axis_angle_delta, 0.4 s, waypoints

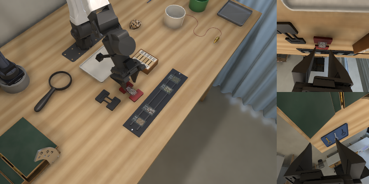R 349 -319 118, 29 18 -94, 24 94 25, 75. L 341 241 36, 60 -5 -80, 17 98 7, 43. Camera 646 -173 789, -29 46 -84, 80 60 6

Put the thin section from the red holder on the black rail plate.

left position: 0.9 -0.3 -1.5; rotation: -0.64 -0.13 0.76 5.2
